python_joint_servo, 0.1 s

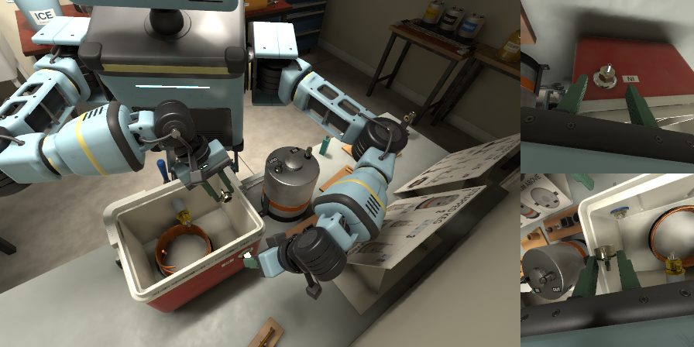R joints 109 7 -82 114 79 -77 81, 341 115 1039, 10 39 -92, 46 -83 -30, 28. L joints 99 48 -86 90 116 -82 -115, 464 203 941, -32 -45 -83, 49 -83 26, 56. Torso joints 457. Base. Camera 709 156 1542, -64 8 -76, 6 100 6
right.servo_j([1.900, 0.130, -1.439, 1.997, 1.382, -1.346, 1.418])
right.gripper.move(0.028)
left.servo_j([1.720, 0.841, -1.509, 1.577, 2.023, -1.433, -2.013])
left.gripper.move(0.056)
torso.move(0.457)
base.move(0.000, 0.000, 0.000)

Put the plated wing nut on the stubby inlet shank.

right.servo_j([1.889, 0.130, -1.451, 2.000, 1.362, -1.338, 1.421])
right.gripper.move(0.000)
